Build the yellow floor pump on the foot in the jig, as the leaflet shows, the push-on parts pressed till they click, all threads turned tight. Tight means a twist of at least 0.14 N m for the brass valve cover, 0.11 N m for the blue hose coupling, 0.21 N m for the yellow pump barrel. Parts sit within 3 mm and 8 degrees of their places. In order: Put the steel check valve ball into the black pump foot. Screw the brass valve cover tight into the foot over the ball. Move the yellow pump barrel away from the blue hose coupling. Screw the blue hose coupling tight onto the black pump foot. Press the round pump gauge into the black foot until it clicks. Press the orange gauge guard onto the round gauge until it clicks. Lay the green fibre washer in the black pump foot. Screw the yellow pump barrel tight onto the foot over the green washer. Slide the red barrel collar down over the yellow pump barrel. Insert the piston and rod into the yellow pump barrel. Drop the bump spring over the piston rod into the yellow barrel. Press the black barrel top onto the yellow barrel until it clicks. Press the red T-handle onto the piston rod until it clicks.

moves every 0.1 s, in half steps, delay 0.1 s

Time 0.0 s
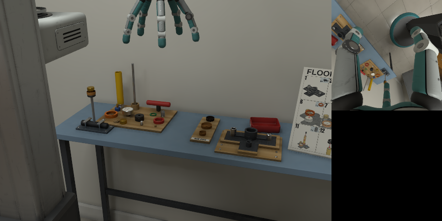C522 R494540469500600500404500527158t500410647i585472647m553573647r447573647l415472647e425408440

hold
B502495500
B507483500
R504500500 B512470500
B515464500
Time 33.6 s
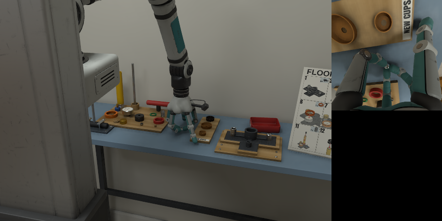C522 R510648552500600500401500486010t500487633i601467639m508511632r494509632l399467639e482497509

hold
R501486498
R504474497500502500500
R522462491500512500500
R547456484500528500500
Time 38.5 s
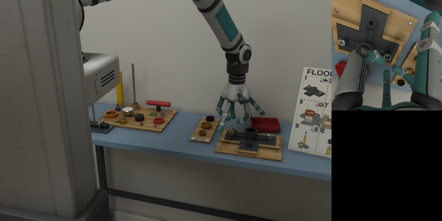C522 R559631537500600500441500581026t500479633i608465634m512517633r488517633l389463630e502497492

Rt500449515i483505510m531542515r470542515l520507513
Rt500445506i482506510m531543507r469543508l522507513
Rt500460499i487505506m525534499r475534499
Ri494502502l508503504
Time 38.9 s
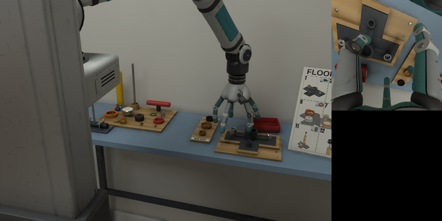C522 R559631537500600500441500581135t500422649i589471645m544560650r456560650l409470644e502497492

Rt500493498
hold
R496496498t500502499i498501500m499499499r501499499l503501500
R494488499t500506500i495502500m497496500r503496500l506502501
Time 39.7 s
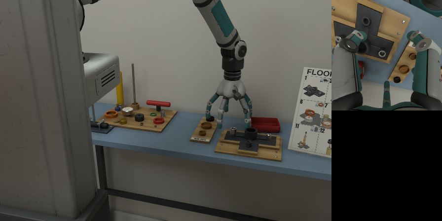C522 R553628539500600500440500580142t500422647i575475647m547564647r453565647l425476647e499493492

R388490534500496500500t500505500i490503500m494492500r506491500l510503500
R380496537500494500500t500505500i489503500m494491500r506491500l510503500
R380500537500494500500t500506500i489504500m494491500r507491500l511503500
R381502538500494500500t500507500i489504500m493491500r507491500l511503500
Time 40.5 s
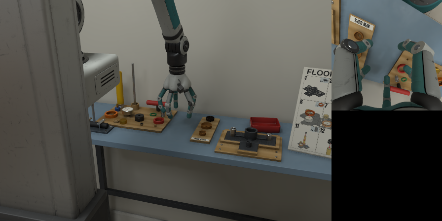C522 R504627556501600500435500576095t500439647i550484647m531543647r469543647l450484647e476480505

R381502538502494501500t500509500i489504500m493491500r507490500l511504500
R382502536501494503500t500510500i489504500m493490500r507491500l511503500
R382504536499494502500t500510500i489504500m493490500r506491500l511503500
R384508537500494500500t500511500i489504500m493490500r507491500l511503500
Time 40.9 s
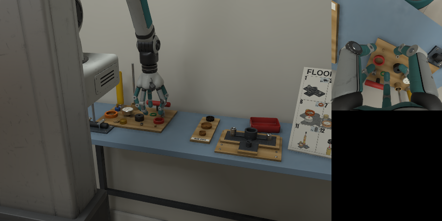C522 R478628564501600500431501573069t500451647i537488647m523532647r478531647l463488647e462479512

R387512536502496501500t500511500i494502500m496495500r503495500l506502500
R401516530501498503500t500511500i494502500m496495500r503495500l506502500
R423522523501498503500t500511500r503496500
R453524512t500506500
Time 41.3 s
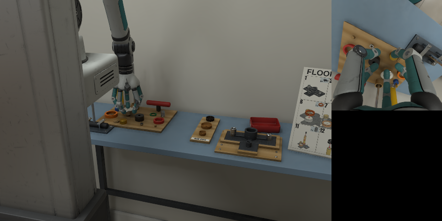C522 R455631572501600500429501571047t500465647i528491647m517524647r482524647l472491647e448482517

R479520505t500506499m499498499
R495512502i495502498m497495498r503495498l505502498
Rt500510496i486504494m492488494r508489494l514505494
R501498498t500502500i501500500m501500500r499501500l499500500
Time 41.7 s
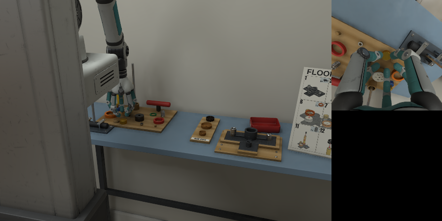C522 R451635574500600500429500570035t500472646i524493646m514520646r486520646l476492646e444486519

Ri504498502m503504502l495499502
hold
Ri503499501l497499501
hold
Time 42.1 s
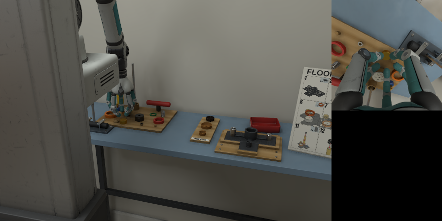C522 R451635574500600500429500570037t500474646i525492647m516521647r484521646l475492647e444486519

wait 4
R502498496
hold
hold
hold
Rm504506499
Rm507510502
Rm508511503
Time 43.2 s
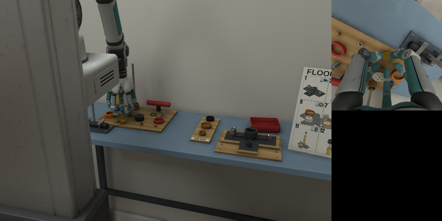C522 R451635574500600500429500570040t500474646i525492647m518524646r484522647l475492647e445486519

Rm509512503
Rm507510501
Rm507509500
Rm506509499
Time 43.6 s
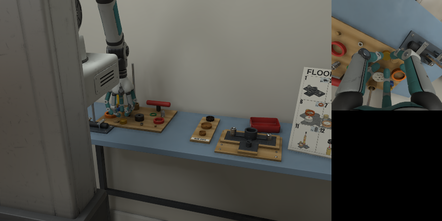C522 R451635574500600500429500570051t500474646i525492647m527538650r484522647l475492647e445486519

Rm506509499
Rm507509499
Rm507509498
Rm507509498
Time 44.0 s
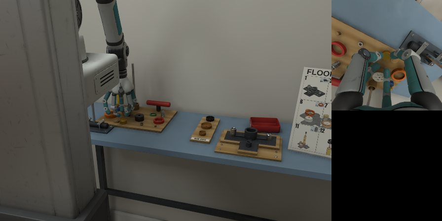C522 R451635574500600500429500570060t500474646i525492647m535548649r484522647l475492647e445486519

hold
hold
R504506497
R504514497
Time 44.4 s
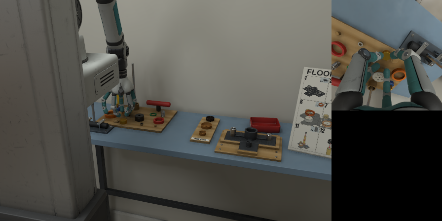C522 R451635574500600500429500570065t500474646i525492647m540555647r484522647l475492647e445486519

R504528497m500501500
R502536496
R502532496
R501520498
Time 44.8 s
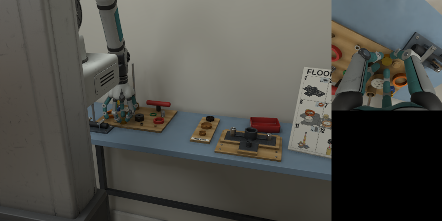C522 R451642573500600500429500570066t500473646i525492647m540556647r484522647l475492647e445491521

R501508498
hold
hold
Rt500507501i496501501r503496501l504501501
hold
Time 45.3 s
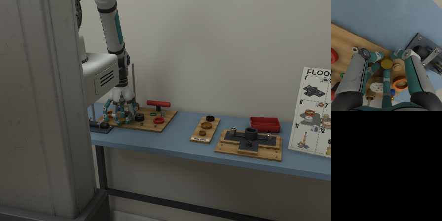C522 R451644573500600500429500570066t500474646i525492647m540556647r484522647l475492647e445493522

Rt500507500l504501501
Rt500504499i494502499r503495499l506502499
Rt500505498r504495498
Rt500506497r504494498
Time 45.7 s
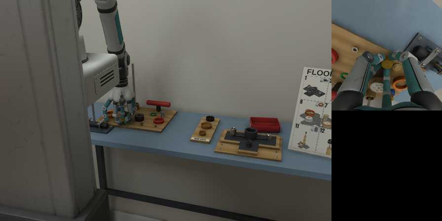C522 R451644573500600500429500570058t500480647i520493648m540556647r487518648l480494648e445493522

Rt500507497i495502498r504494498l505501498
Ri492503497r504493497l507502497
Rt500506497i491503496r504491496l508502496
Rt500505498i491502496l509502496
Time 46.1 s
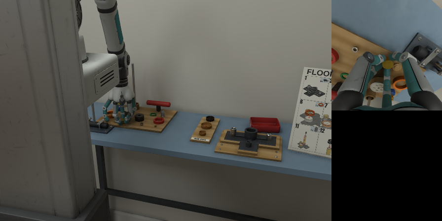C522 R451644573500600500429500570057t500483646i520494648m540556647r487519648l482494647e445493522

hold
hold
R501488498
R501476498
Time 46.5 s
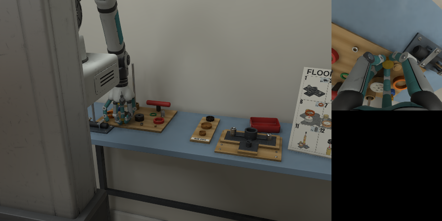C522 R451644573500600500429500570057t500483646i520494648m540556647r487519648l482495647e445493522

R501470498
R502472496
R502480496
hold
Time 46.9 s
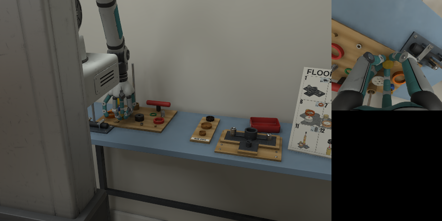C522 R451638573500600500429500570057t500483646i520494648m540556647r487519648l482495647e445489520

hold
hold
R506488497t500499500i497500499m498497500r502496498l501500500
R516478495500498500500m498496500
R540470487500494500500m498496500
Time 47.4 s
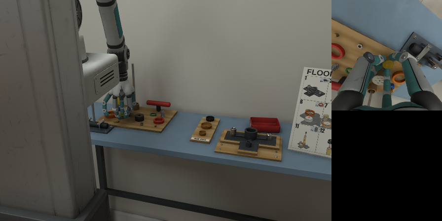C522 R452637573500600500429500570057t500482647i520494648m540556647r487519648l482494647e445487520

R567470476500488500500m497496500
R593474469500478500500m497496500
R610480462500470500500m497496500
R618486460500464500500m497496500
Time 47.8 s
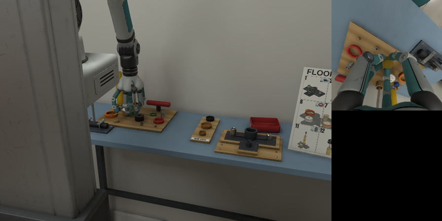C522 R465632569500600500423500563054t500481647i520493648m537551647r488519648l481494648e453482516

R618490460500458500500m497496500
R618492460499454497500m497496500
R620492461499454497500m497496500
R620492461500452500500m497496500
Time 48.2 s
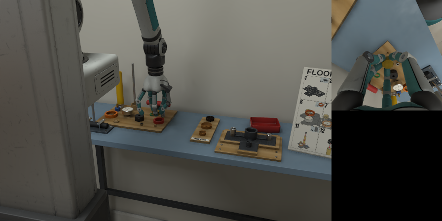C522 R490630560500600500407500537050t500481647i520493648m534546647r488519648l481494648e467481510

R620492461500452500500m497496500
R618492460501452498500m497496500
R618492460501452498500m497496500
R618490460500454500500m497496500
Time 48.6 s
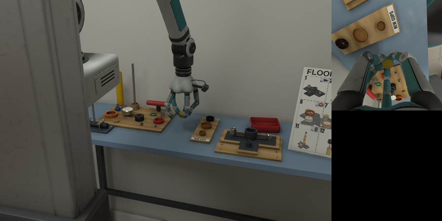C522 R515628552500600500400500503046t500481647i520493648m530541647r488519648l481494648e481482503

R618492460498458499500m497496500
R617496461499464497500m497496500
R612500461501468498500m497496500
R599508466500476500500m497496500
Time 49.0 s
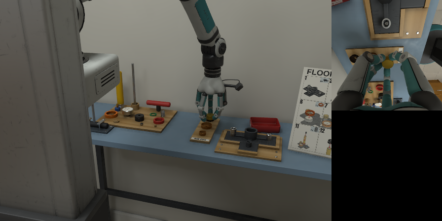C522 R541627543500600500404500472042t500481647i520493648m527537647r488519648l481494648e493488496

R579514473501486498500m497496500
R549518485501494498500m497496500
R522518491m497496500
R506512497m497496500
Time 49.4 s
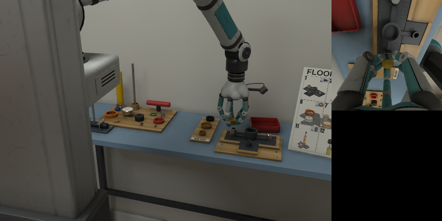C522 R558630537499600500408499461038t500481647i520493648m523532647r488519648l481494648e501496492

Rm497496500
Rm497496500
Rm497496500
Rm497496500
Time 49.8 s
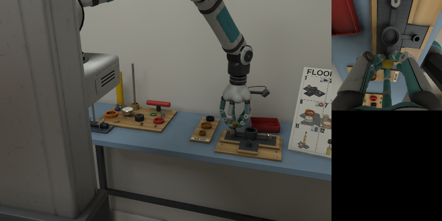C522 R559632537500600500408500461034t500481647i520493648m520527647r488519648l481494648e502498492

Rm497496500
Rm497496500
Rm497495500
Rm496495500
